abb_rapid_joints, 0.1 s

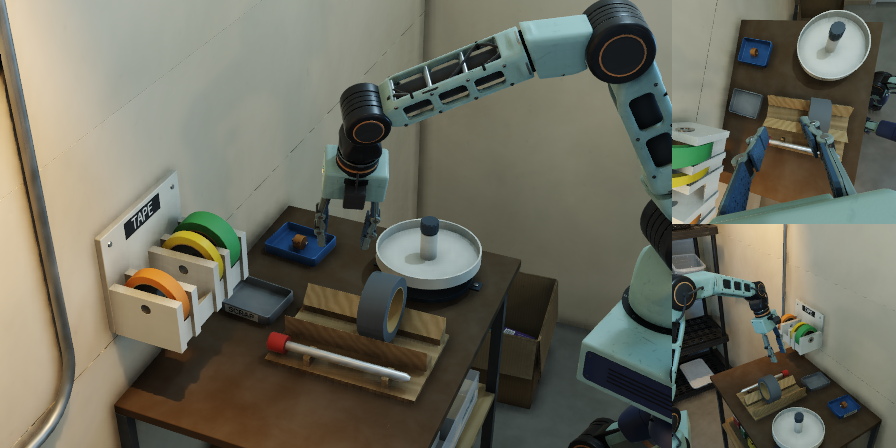R joints -49 21 -10 93 -17 61 98, 478 276 230, 28 -18 -94, -76 -64 -11, 57. Torso joints 303. Base. Camera -394 1351 1176, 53 -64 -56, -77 -63 -1
MoveAbsJ [-49.2,20.6,-10.0,93.4,-17.1,61.2,98.3], vmax, fine, tool0;
g_MoveTo 56.6;
Set_torso [303.1];
Set_base [0.0,0.0,0.0];

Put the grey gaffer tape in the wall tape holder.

MoveAbsJ [-48.1,20.0,-10.6,95.1,-13.2,63.1,102.6], vmax, fine, tool0;
g_MoveTo 60.7;
Set_base [-0.1,0.2,0.0];
